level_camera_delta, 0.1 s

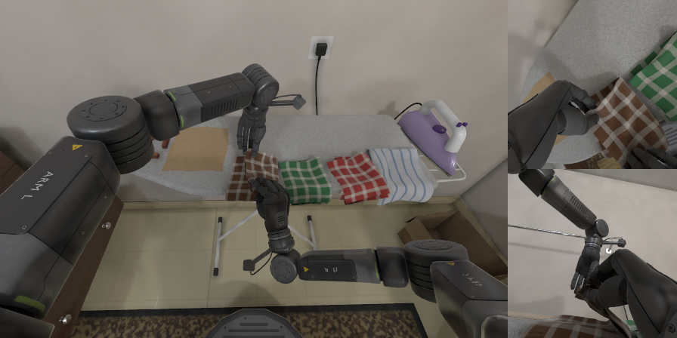R 3 494 370, -46 6 88, 23 -96 19, 0, tips 14 38 125, 22 51 126, 4 49 126, -13 47 122, -27 49 109. L 0 481 471, -12 88 -46, 2 -46 -89, 0, tips 16 -49 122, 21 -63 125, 4 -64 124, -12 -60 122, -27 -63 109. Base. Head 0 49. Camera 1439, 0 76 65, 100 0 0

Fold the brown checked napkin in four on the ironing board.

R481512506500500491500t502510497i499492497m501495498r500500500l500500500 L487512506496500497501t500499499i500500500m500500500r500499500l500500500 E500500
